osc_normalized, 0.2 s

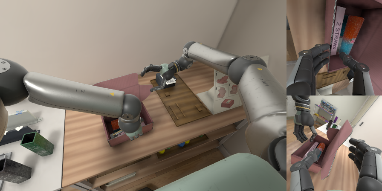R 593 -226 1118, -11 97 -21, 82 21 54, 79, tips 0 -49 145, 23 47 146, 0 48 147, -23 48 147. L 444 -88 974, 38 -10 -92, 92 13 36, 26, tips 0 23 145, 23 -21 147, 0 -21 146, -23 -21 147. Base. Head -20 48. Camera 130 -30 1572, 62 -23 -75, -34 -94 0

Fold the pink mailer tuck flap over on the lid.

[0.040, 0.016, -0.005, 0.000, 0.000, 0.000, -0.26, 0.000, 0.000, 0.000, 0.000, 0.000, 0.000, 0.000, 0.000, 0.000, 0.000, 0.000, 0.000, -0.001, -0.015, -0.064, 0.000, 0.000, 0.000, 0.59, 0.000, 0.000, 0.000, 0.000, 0.000, 0.000, 0.000, 0.000, 0.000, 0.000, 0.000, 0.000, 0.000, 0.000, 0.000, 0.000, 0.000]
